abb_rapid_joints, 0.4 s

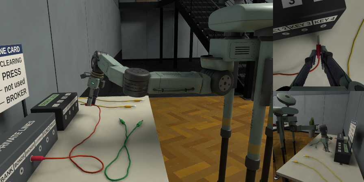R joints -25 94 80 91 101 89 -54, 813 -206 73, 30 -6 -95, -20 -98 0, 14. Torso joints 619. Base. Camera 567 922 417, 0 -97 -25, -100 1 -2
MoveAbsJ [-25.1,93.6,80.4,91.1,100.9,89.1,-53.6], vmax, fine, tool0;
g_MoveTo 13.8;
Set_torso [618.8];
Set_base [0.0,0.0,0.0];

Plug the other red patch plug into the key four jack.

MoveAbsJ [-18.2,94.2,82.4,85.5,103.1,90.6,-65.8], vmax, fine, tool0;
g_MoveTo 0.0;
